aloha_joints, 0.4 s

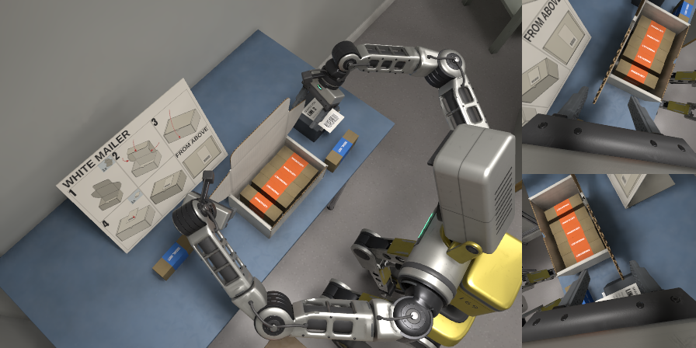R joints 105 41 -90 82 -66 75 -29, 537 -129 162, 16 47 -87, 94 -33 0, 72. L joints 86 36 -51 58 -86 103 -57, 570 237 162, 8 -49 -87, -99 -15 0, 72. Torso joints 328. Base. Camera 289 503 1217, 21 -35 -91, -82 -57 3
[1.493, 0.635, -0.888, 1.016, -1.506, 1.805, -0.987, 0.65, 1.830, 0.709, -1.567, 1.425, -1.144, 1.312, -0.510, 0.65, 0.328, 0.000, 0.000, 0.000]

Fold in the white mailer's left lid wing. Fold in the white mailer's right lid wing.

[1.493, 0.635, -0.888, 1.016, -1.506, 1.805, -0.987, 0.20, 1.830, 0.709, -1.566, 1.425, -1.144, 1.312, -0.510, 0.16, 0.328, 0.000, 0.000, 0.000]
